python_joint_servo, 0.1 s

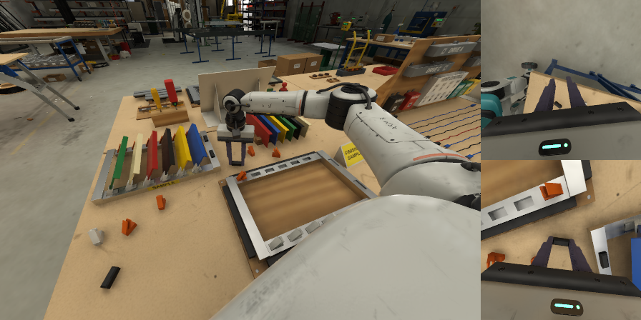R joints 88 44 -97 75 -90 82 -109, 550 -310 19, 0 -1 -100, 64 76 0, 41. L joints 118 72 -105 113 103 -98 -36, 391 350 168, 0 0 -100, 97 22 0, 29. Torso joints 358. Base. Head -34 43. Camera 138 -47 483, 60 -41 -68, -57 -82 0
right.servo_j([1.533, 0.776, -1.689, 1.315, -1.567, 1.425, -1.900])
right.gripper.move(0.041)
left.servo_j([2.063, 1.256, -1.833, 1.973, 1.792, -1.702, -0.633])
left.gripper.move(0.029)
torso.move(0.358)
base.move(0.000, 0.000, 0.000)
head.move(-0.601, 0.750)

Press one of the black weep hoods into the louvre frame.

right.servo_j([1.567, 0.789, -1.676, 1.334, -1.554, 1.467, -1.884])
right.gripper.move(0.001)
left.servo_j([2.064, 1.257, -1.833, 1.974, 1.792, -1.702, -0.633])
head.move(-0.599, 0.750)
